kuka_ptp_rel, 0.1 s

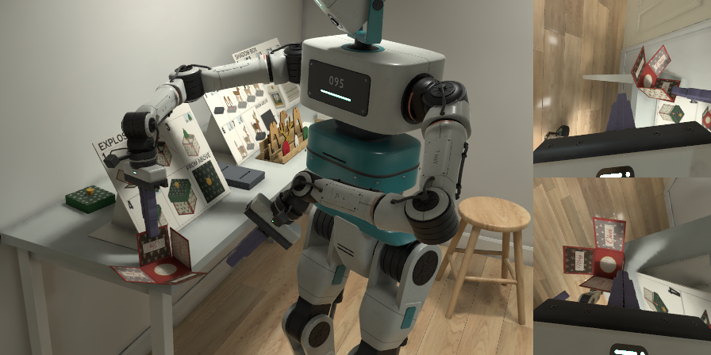R joints 77 35 -83 76 -93 81 40, 547 -182 80, -1 15 -99, 1 -99 -15, 0. L joints 61 35 -94 119 29 -56 -39, 433 -9 46, 45 -46 -77, 53 -55 64, 0. Torso joints 390. Base. Camera 1179 1036 802, -58 -72 -39, -79 62 3

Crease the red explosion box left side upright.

R: PTP_REL {A1 0.34, A2 -1.20, A3 -0.20, A4 -1.89, A5 0.12, A6 0.61, A7 -4.50}
R: GRIP(0.0)
